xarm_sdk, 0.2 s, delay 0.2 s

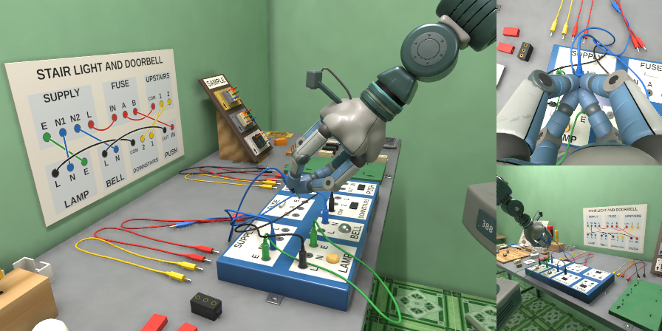R 473 -93 167, 61 -27 -74, -77 -43 -48, 1, tips 0 -12 159, 13 0 159, 0 8 157, -9 0 157. Base. Camera 651 449 396, -16 -93 -33, -98 18 -5
arm.set_servo_cartesian([472.5, -92.9, 167.4, -147.2, -28.1, -77.7])
arm.set_gripper_position(6)
arm.move_thumb(0.0, -11.8, 158.6)
arm.move_index(13.2, 0.0, 159.4)
arm.move_middle(0.0, 8.4, 157.0)
arm.move_ring(-9.0, 0.0, 157.5)
base.move(0.0, 0.0, 0.0)

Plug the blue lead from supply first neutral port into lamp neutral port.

arm.set_servo_cartesian([465.7, -66.9, 101.3, -141.3, -31.8, -81.0])
arm.set_gripper_position(0)
arm.move_thumb(0.0, 11.0, 144.0)
arm.move_index(-20.9, 0.0, 136.2)
arm.move_middle(0.0, -19.8, 137.4)
arm.move_ring(19.8, 0.0, 136.6)
